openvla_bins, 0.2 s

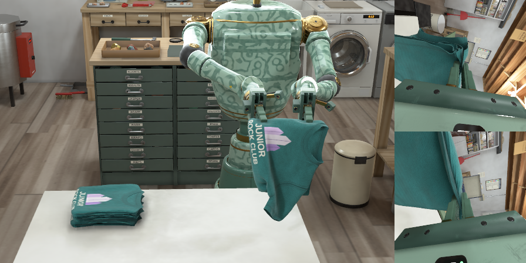R 204 -30 1750, 11 54 -84, 2 -84 -54, 9. L 347 -30 1754, -9 54 -83, -2 -84 -54, 7. Base. Camera 1803, 1 -92 -38

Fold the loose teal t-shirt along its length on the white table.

128 128 128 128 128 127 17 128 129 128 128 128 128 16 128 128 128
